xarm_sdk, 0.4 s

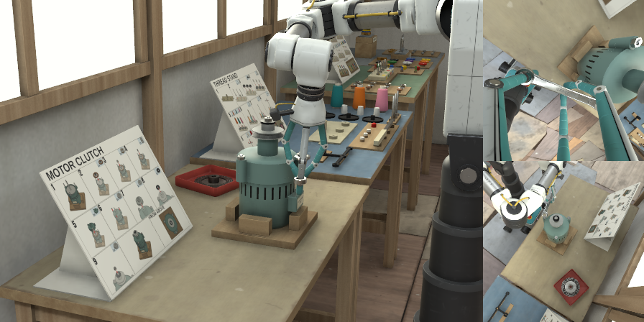R 363 -67 199, 11 -22 -97, 14 -96 24, 38, tips 0 -66 199, 7 2 199, -3 2 198. Base. Camera 59 1417 696, 28 -91 -29, -96 -29 1
arm.set_servo_cartesian([363.4, -67.2, 198.6, 166.3, -4.2, 9.4])
arm.set_gripper_position(186)
arm.move_thumb(0.0, -65.7, 199.2)
arm.move_index(7.0, 2.0, 199.1)
arm.move_middle(-3.2, 1.9, 198.3)
base.move(0.0, 0.0, 0.0)

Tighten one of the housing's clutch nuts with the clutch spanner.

arm.set_servo_cartesian([375.3, -66.5, 199.0, 166.1, -4.2, 7.2])
arm.set_gripper_position(169)
arm.move_thumb(0.0, -65.0, 199.8)
arm.move_index(2.9, 2.1, 198.0)
arm.move_middle(1.7, 1.2, 196.6)
base.move(0.0, -0.1, 0.0)
